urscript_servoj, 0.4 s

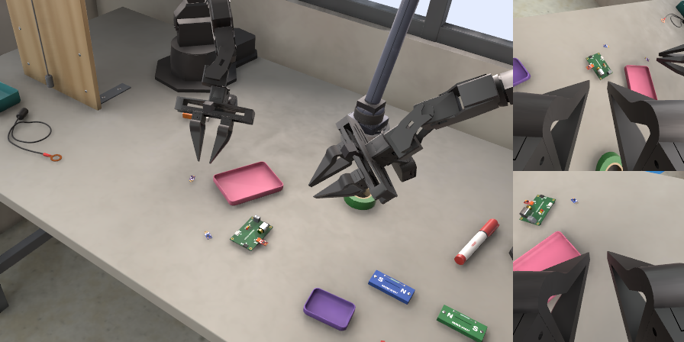R joints 59 6 131 101 -20 99, 334 -151 52, 60 33 -73, 50 -86 2, 21. L joints 60 1 123 136 -16 75, 317 95 114, 50 -50 -71, -47 -84 26, 21. Camera 884 423 669, -60 -49 -63, -66 75 6
servoj([1.0247, 0.1027, 2.2888, 1.7648, -0.3512, 1.7317]) # right
rq_move(174) # right
servoj([1.0556, 0.0218, 2.1482, 2.3762, -0.2781, 1.3129]) # left
rq_move(173) # left

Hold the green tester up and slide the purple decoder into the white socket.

servoj([0.9322, -0.0069, 2.4353, 1.5964, -0.2184, 1.7736]) # right
rq_move(176) # right
servoj([1.2358, 0.3616, 1.7237, 2.3067, -0.8669, 1.6702]) # left
